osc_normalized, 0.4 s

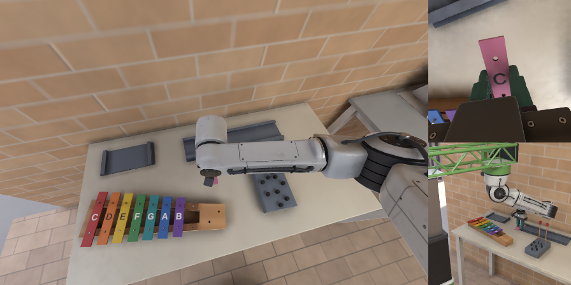R 725 216 869, 0 0 -100, 16 -99 0, 29. Base. Camera 509 198 1422, 51 3 -86, 5 -100 0

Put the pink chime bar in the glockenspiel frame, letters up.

[-0.568, 0.203, -0.014, -0.001, -0.001, -0.108, 1.00, 0.000, 0.000, 0.000]
